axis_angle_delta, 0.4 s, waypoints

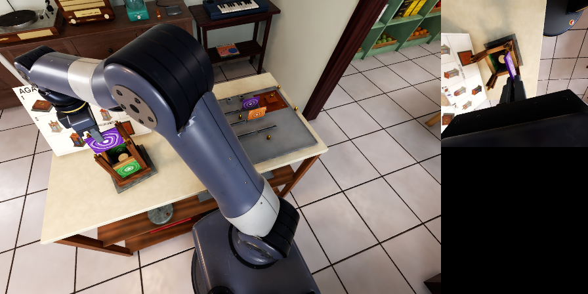R 446 360 291, -1 5 -100, -97 -25 -1, 4. Base. Camera 7 132 757, 52 -18 -84, -33 -94 0

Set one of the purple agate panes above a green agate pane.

position: 0.0 0.0 -1.6; gripper: 0.0
base: 0.0 0.0 0.0
